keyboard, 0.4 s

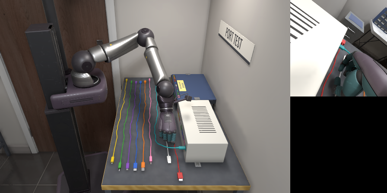R 112 681 721, 7 100 0, -1 0 -100, 7, tips 18 31 106, 18 63 107, 6 43 74, -10 40 66, -21 39 59. Base. Camera 710, -1 52 85, 100 1 0

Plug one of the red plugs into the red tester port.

> a8 f20 w1
